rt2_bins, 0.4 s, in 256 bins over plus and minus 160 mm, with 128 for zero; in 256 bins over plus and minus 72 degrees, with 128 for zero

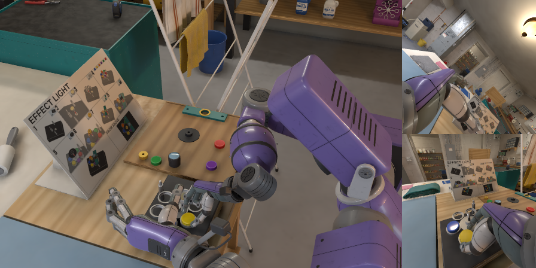R 482 49 106, 37 44 -82, 76 -65 0, 21, tips 16 22 124, 16 71 126, 6 45 63, -10 43 56. L 482 253 404, 47 -88 -8, -88 -47 -4, 96, tips 15 12 123, 21 -106 124, 4 -106 125, -13 -107 122. Base. Camera 210 722 986, 26 -72 -64, -94 -33 -1

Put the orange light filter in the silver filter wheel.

0 126 103 159 126 130 122 177 127 123 128 127 132 128 128 128 133 128 126 134 128 128 128 128 128 128 0 128 128 128 128 128 128 128 128 128 128 128 128 128 128 128
